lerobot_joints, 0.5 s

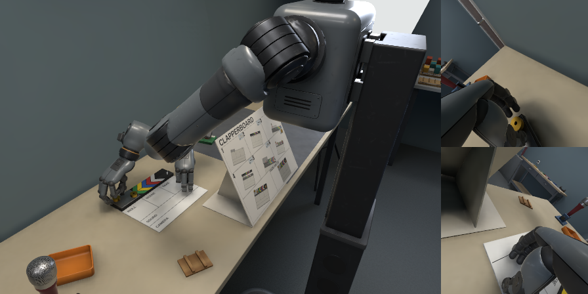R joints 57 30 -93 77 112 -43 -84, 427 -14 20, 0 0 -100, -50 87 0, 34, tips 17 21 124, 26 72 125, 6 72 124, -13 40 66. L joints 41 19 -67 57 23 -90 136, 580 190 40, 0 0 -100, -14 -99 0, 34, tips 16 -21 124, 26 -72 124, 6 -72 125, -13 -40 67. Torso joints 854. Base. Camera -115 779 711, 41 -77 -49, -87 -49 4
{"right_j1.pos": 56.6, "right_j2.pos": 30.4, "right_j3.pos": -93.1, "right_j4.pos": 77.0, "right_j5.pos": 112.3, "right_j6.pos": -43.2, "right_j7.pos": -83.7, "right_grip.pos": 36, "right_thumb_x.pos": 16.8, "right_thumb_y.pos": 21.4, "right_thumb_z.pos": 123.5, "right_index_x.pos": 25.8, "right_index_y.pos": 71.9, "right_index_z.pos": 124.8, "right_middle_x.pos": 5.6, "right_middle_y.pos": 72.3, "right_middle_z.pos": 124.3, "right_ring_x.pos": -13.1, "right_ring_y.pos": 40.0, "right_ring_z.pos": 66.3, "left_j1.pos": 40.8, "left_j2.pos": 18.6, "left_j3.pos": -67.4, "left_j4.pos": 56.7, "left_j5.pos": 23.0, "left_j6.pos": -89.7, "left_j7.pos": 135.8, "left_grip.pos": 36, "left_thumb_x.pos": 16.2, "left_thumb_y.pos": -21.3, "left_thumb_z.pos": 123.5, "left_index_x.pos": 25.8, "left_index_y.pos": -71.7, "left_index_z.pos": 124.2, "left_middle_x.pos": 5.6, "left_middle_y.pos": -72.2, "left_middle_z.pos": 124.5, "left_ring_x.pos": -13.1, "left_ring_y.pos": -40.1, "left_ring_z.pos": 66.5, "t1.pos": 854.1, "forward.pos": 0.0, "left.pos": 0.0, "turn_left.pos": 0.0}

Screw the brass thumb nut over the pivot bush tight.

{"right_j1.pos": 55.8, "right_j2.pos": 29.9, "right_j3.pos": -92.6, "right_j4.pos": 75.5, "right_j5.pos": 112.8, "right_j6.pos": -43.7, "right_j7.pos": -85.2, "right_grip.pos": 34, "right_thumb_x.pos": 16.8, "right_thumb_y.pos": 22.3, "right_thumb_z.pos": 123.5, "right_index_x.pos": 25.8, "right_index_y.pos": 71.7, "right_index_z.pos": 124.9, "right_middle_x.pos": 5.6, "right_middle_y.pos": 72.4, "right_middle_z.pos": 124.4, "right_ring_x.pos": -13.2, "right_ring_y.pos": 40.0, "right_ring_z.pos": 66.5, "left_j1.pos": 42.7, "left_j2.pos": 13.8, "left_j3.pos": -65.1, "left_j4.pos": 48.6, "left_j5.pos": 25.5, "left_j6.pos": -91.7, "left_j7.pos": 139.8, "left_grip.pos": 35, "left_thumb_x.pos": 16.3, "left_thumb_y.pos": -21.3, "left_thumb_z.pos": 123.5, "left_index_x.pos": 25.6, "left_index_y.pos": -71.7, "left_index_z.pos": 124.2, "left_middle_x.pos": 5.6, "left_middle_y.pos": -72.7, "left_middle_z.pos": 124.8, "left_ring_x.pos": -13.3, "left_ring_y.pos": -40.1, "left_ring_z.pos": 65.8, "t1.pos": 853.6, "forward.pos": 0.0, "left.pos": 0.0, "turn_left.pos": 0.0}
